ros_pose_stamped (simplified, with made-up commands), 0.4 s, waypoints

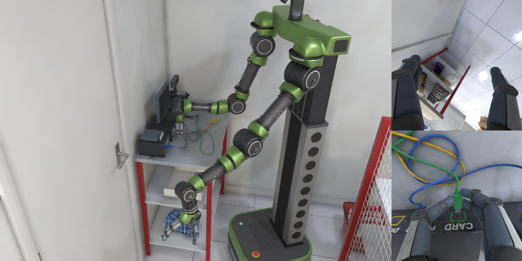R 508 -374 915, 0 1 -100, 42 91 1, 9, tips 0 -11 143, 12 15 146, -12 14 146. L 688 443 884, 45 16 -88, -89 4 -45, 126, tips 0 75 145, 12 -74 147, -12 -74 147. Base. Camera 883 1519 2116, -20 -83 -53, -97 24 0
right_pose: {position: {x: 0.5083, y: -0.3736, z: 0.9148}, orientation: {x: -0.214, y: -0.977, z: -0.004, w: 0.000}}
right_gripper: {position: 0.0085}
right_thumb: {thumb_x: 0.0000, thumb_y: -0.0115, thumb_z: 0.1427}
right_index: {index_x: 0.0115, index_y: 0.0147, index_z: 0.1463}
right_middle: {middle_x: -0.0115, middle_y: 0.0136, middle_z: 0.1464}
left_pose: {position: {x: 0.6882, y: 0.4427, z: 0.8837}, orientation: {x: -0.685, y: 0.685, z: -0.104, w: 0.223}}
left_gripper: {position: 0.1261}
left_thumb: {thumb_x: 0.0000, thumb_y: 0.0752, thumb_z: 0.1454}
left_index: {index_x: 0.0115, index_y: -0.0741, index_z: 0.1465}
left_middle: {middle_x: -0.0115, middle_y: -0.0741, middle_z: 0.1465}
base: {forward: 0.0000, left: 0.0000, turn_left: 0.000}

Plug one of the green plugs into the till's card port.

right_pose: {position: {x: 0.5166, y: -0.3818, z: 0.9128}, orientation: {x: -0.194, y: -0.980, z: -0.042, w: -0.004}}
right_gripper: {position: 0.0000}
right_thumb: {thumb_x: 0.0000, thumb_y: 0.0215, thumb_z: 0.1207}
right_index: {index_x: 0.0115, index_y: -0.0213, index_z: 0.1243}
right_middle: {middle_x: -0.0115, middle_y: -0.0203, middle_z: 0.1254}
left_pose: {position: {x: 0.6881, y: 0.4423, z: 0.8841}, orientation: {x: -0.685, y: 0.685, z: -0.104, w: 0.224}}
base: {forward: -0.0004, left: 0.0002, turn_left: -0.001}
